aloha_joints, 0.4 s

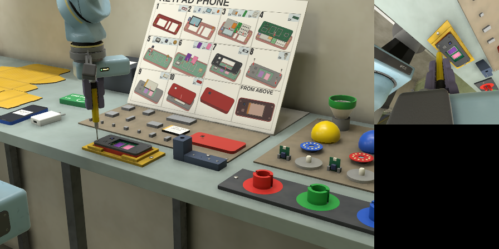R joints 52 24 51 135 -45 40 -43, 392 -58 98, -1 0 -100, 86 -51 -1, 12. Torso joints 525. Base. Camera -332 -830 421, 76 56 -34, 59 -81 -2
[0.906, 0.426, 0.890, 2.364, -0.791, 0.694, -0.751, 0.16, 0.525, 0.000, 0.000, 0.000]

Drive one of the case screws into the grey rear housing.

[0.706, 0.374, 0.650, 2.352, -0.611, 0.627, 0.062, 0.00, 0.524, 0.000, 0.000, 0.000]
